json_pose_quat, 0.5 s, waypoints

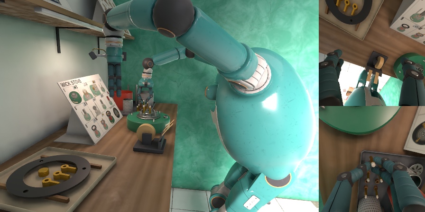R 575 -234 103, 7 6 -100, 93 37 8, 0, tips 0 -9 146, 12 11 148, -12 5 146. L 501 287 263, 1 0 -100, 50 -87 1, 126, tips 0 75 145, 12 -74 147, -12 -74 147. Base. Camera 148 945 386, 26 -94 -24, -96 -27 4
{"right": {"position": [0.575, -0.234, 0.103], "rotation": [0.012, 0.561, 0.826, 0.043], "gripper": 0.000, "thumb": [0.000, -0.009, 0.146], "index": [0.012, 0.011, 0.148], "middle": [-0.012, 0.005, 0.146]}, "left": {"position": [0.501, 0.287, 0.263], "rotation": [0.002, 0.966, 0.258, 0.004], "gripper": 0.126, "thumb": [0.000, 0.075, 0.145], "index": [0.012, -0.074, 0.147], "middle": [-0.012, -0.074, 0.147]}, "base": [0.000, 0.000, 0.000]}

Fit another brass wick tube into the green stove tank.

{"right": {"position": [0.537, -0.090, 0.156], "rotation": [-0.001, 0.404, 0.914, 0.044], "thumb": [0.000, -0.003, 0.143], "index": [0.012, 0.004, 0.145], "middle": [-0.012, 0.005, 0.145]}}
